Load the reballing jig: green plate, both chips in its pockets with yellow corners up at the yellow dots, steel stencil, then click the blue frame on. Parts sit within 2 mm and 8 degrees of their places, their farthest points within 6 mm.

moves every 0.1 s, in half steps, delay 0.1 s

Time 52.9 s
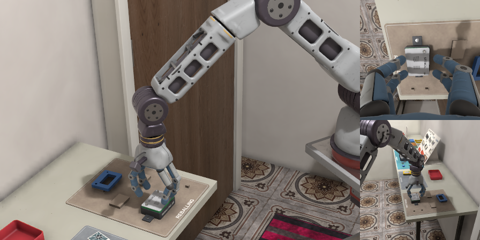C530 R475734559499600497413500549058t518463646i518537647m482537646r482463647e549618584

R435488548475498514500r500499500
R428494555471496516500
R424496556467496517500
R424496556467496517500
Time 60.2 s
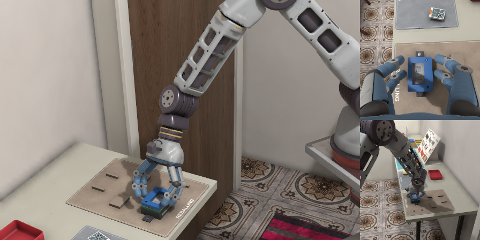C530 R475736555473583451413500549064t518459647i518540647m482541647r482460647e553612596

Rm500501500
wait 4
R500490500
R500482500
R500476500
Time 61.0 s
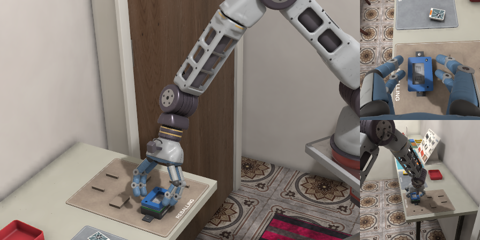C530 R475736555473583451413500549067t518458647i518541647m482542647r482458647e553612597

R500478500t500502500i500498500m500498500r500502500
R500484500t500505500i500495500m500495500r500505500
R500494500t500509500i500491500m500491500r500509500
R500498500t500510500i500489500m500489500r500511500
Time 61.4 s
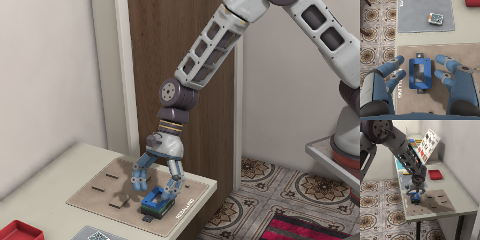C530 R475731555473583451413500549062t518461647i518539647m482540647r482461647e555610597

Rt500511500i500488500m500488500r500512500
R500498500i500489500m500489500r500511500
Rt500505499i500494499m500494499r500506499
Rt500502500i500499500m500499500r500501500
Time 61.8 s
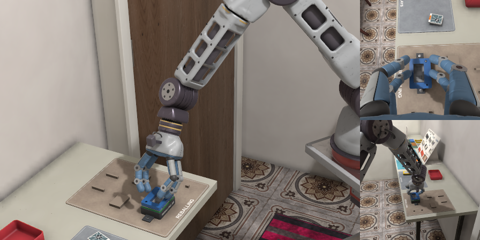C530 R475731555473583451413500549037t518473647i518526647m482527647r482474647e556609597

R501502501500498500500t500503500i500498500m500498500r500502500
Rt500503499i500496499m500496499r500504499
Rt500505498i500492498m500492498r500508498
R500502500t500501500i500499500m500499500r500501500
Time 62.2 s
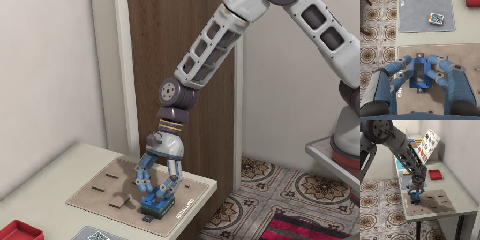C530 R476731555473583451412500548030t518476646i518523646m482523646r482477646e555609597

Rt500502500i500497500m500498500r500503500
R500506500t500499501i500503501m500503501r500497501
R500508500m500502501
R500512500i500503501
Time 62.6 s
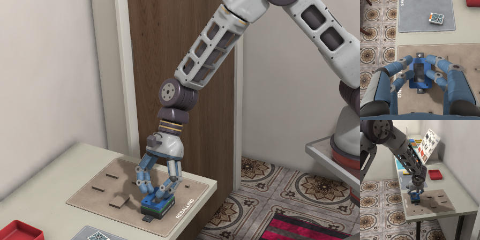C530 R476732555473583451412500548027t518478646i518521646m482522646r482479646e555610597

R500512500
R500514500
R500518500t500499500r500499501
R500522500500500500500m500502501
R501524499
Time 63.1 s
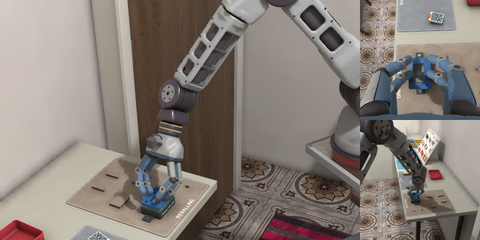C530 R475732556473583451412500548030t518477646i518523647m482522646r482477646e554610597

R501524499m500503502
Rr500500502
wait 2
R501514501m500504503r500499503
R501506501
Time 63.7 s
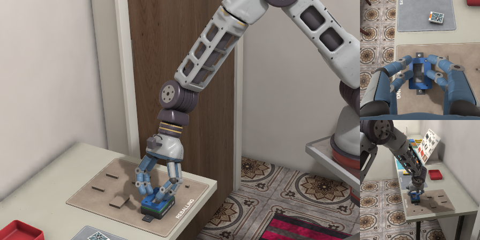C530 R475733555473583451412500548030t518477646i518523647m482522646r482477646e554610597

R500498500
R500492500t500498501i500502500m500506502r500497502
Rt500495501i500506500m500510501r500492501
Rt500492500i500509500m500509499r500491499
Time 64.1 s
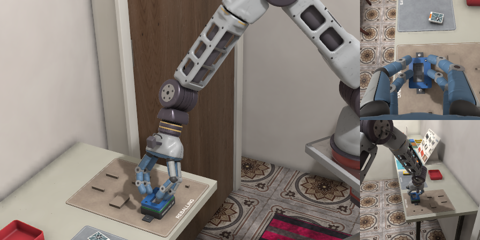C530 R475732556473583451412500548031t518476646i518523647m482525648r482476648e555610597

R499500499t500490500i500511500m500509498r500490498
Rt500490499i500510499m500508498r500490498
Rt500493500i500507500r500493499
hold
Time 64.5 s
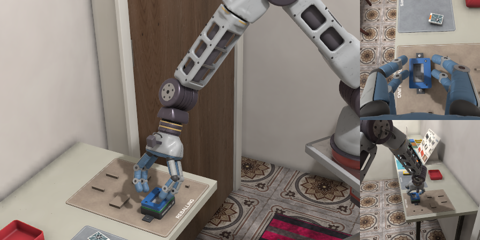C530 R475731555473583451412500548052t518466647i518534647m482535647r482466647e555610597

Ri500502500m500501500
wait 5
R500500497
hold
R500506500
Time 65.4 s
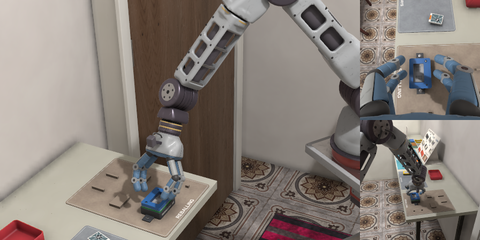C530 R475731555473583451412500548060t518462647i518538647m482538647r482462647e555610597

R500512500
R500516500
R500516500
R500514500
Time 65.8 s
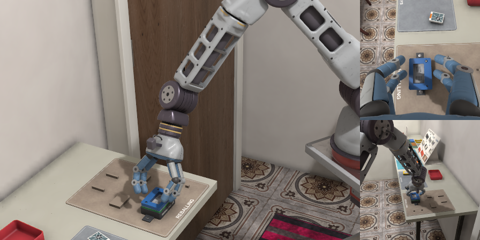C530 R475733555473583451412500548060t518462647i518538647m482538647r482462647e554611597

R500514500t500502500i500498500m500498500r500502500
Rt500505500i500495500m500495500r500505500
R500504500t500505500
Rt500505500i500495500m500495500r500505500
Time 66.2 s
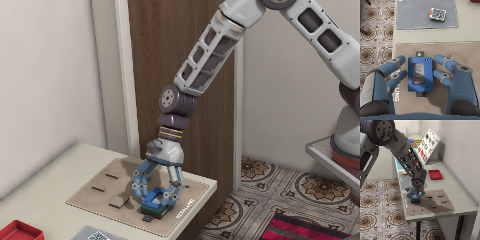C530 R475736555473583451412500548057t518464647i518537647m482537647r482463647e552612596

Rt500503499i500496499m500496499r500504499
Rt500503499i500495499m500493499r500507499
R500498500
Rm500494499
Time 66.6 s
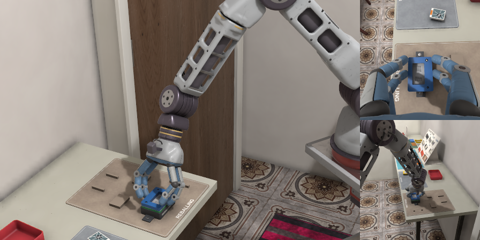C530 R475736555473583451412500548046t518469646i518531646m482535646r482466647e552612596

Rt500499501i500502501m500497500r500503500
hold
Rm500496500r500504500
Rm500495500r500505500
hold
Rm500494500r500506500
Rr500506499
Rm500493499r500507499
hold
Rt500498500i500502500m500494499r500506499
Rt500495500i500505500m500498499r500502499
Rt500491500i500509500m500502499r500498499
Rt500489500i500511500m500507499r500493499
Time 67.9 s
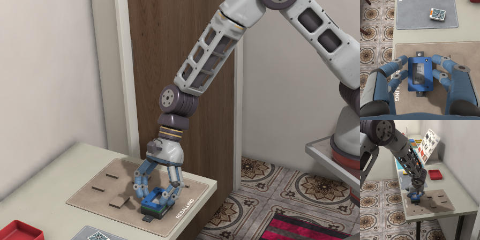C530 R475736555473583451412500548050t518467647i518533647m482534647r482465647e553612597

Rm500508499r500492499
Rm500508500r500492500
R500498500t500501500i500501500m500503500r500497500
R500488500t500498500i500503500m500504501r500496501
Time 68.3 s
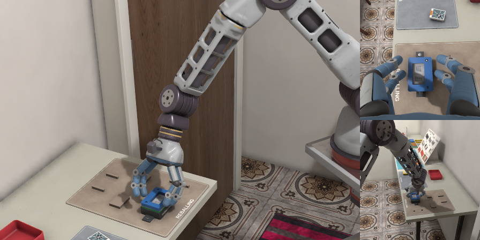C530 R475736555473583451412500548070t518456647i518543647m482541646r482459646e553612596

R501474501t500494500i500506500m500506500r500494500
R507454502t500490500i500509500m500510500r500490500
R513440505i500508500
R524432508m500505500r500495500
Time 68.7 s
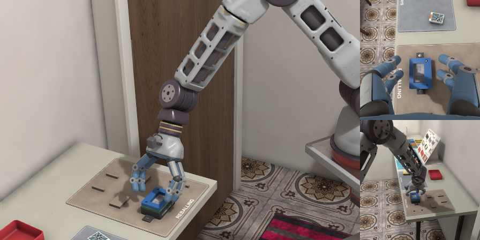C530 R476732555473583451412500548078t518453647i518547647m482546647r482454647e556609597

R529436511
R528448510
R520466507
R511482503
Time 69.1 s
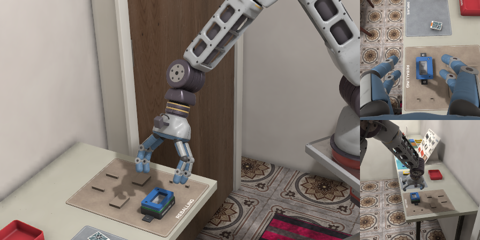C530 R481718557473583451412500548090t518447647i518553647m482553647r482447647e566602599

hold
hold
hold
hold
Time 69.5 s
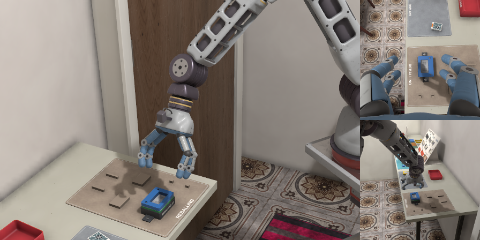C530 R482716558473583451412500548090t518447647i518553647m482553647r482447647e569600600

hold
hold
hold
hold
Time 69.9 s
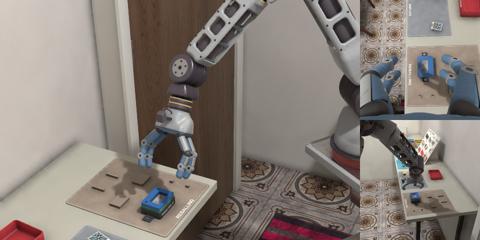C530 R482716558473583451412500548090t518447647i518553647m482553647r482447647e569600600

hold
hold
hold
hold
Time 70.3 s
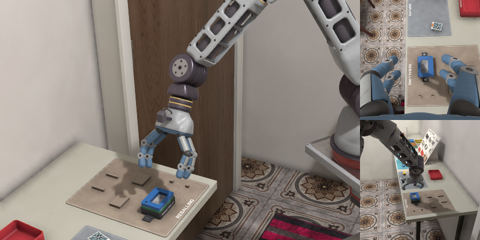C530 R482716558473583451412500548090t518447647i518553647m482553647r482447647e569600600

done
